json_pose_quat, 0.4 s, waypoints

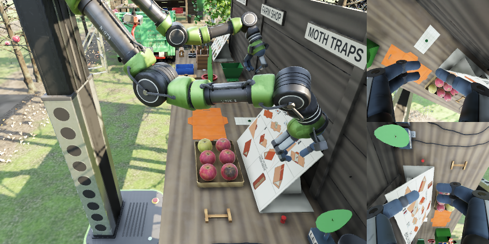R 679 -421 287, -2 12 -99, -99 -14 1, 30, tips 0 -24 129, 12 23 130, -12 23 130. L 716 211 298, 1 -3 -100, 54 -84 3, 27, tips 0 22 129, 12 -21 131, -12 -21 131. Base. Camera 393 -934 732, -3 85 -53, 100 1 -3
{"right": {"position": [0.679, -0.421, 0.287], "rotation": [0.038, -0.753, 0.655, 0.048], "gripper": 0.030, "thumb": [0.000, -0.024, 0.129], "index": [0.012, 0.023, 0.130], "middle": [-0.012, 0.023, 0.130]}, "left": {"position": [0.716, 0.211, 0.298], "rotation": [0.015, 0.960, 0.280, 0.002], "gripper": 0.027, "thumb": [0.000, 0.022, 0.129], "index": [0.012, -0.021, 0.131], "middle": [-0.012, -0.021, 0.131]}, "base": [0.000, 0.000, 0.000]}

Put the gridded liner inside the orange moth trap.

{"right": {"position": [0.679, -0.421, 0.185]}, "left": {"position": [0.715, 0.211, 0.196], "thumb": [0.000, 0.023, 0.129], "index": [0.012, -0.022, 0.131], "middle": [-0.012, -0.022, 0.131]}}
